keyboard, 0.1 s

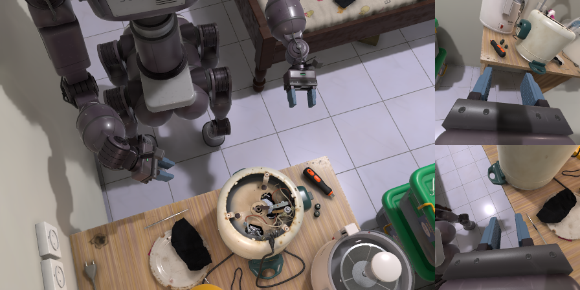R -157 1132 402, 74 67 -8, 1 -12 -99, 30. L 259 1175 648, 6 20 -98, -97 -20 -10, 55. Camera 1281, -1 92 39, 100 1 0

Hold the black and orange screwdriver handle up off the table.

R> a3 f4 s7 q1 L> d1 f2 s12 i1 q2 j1
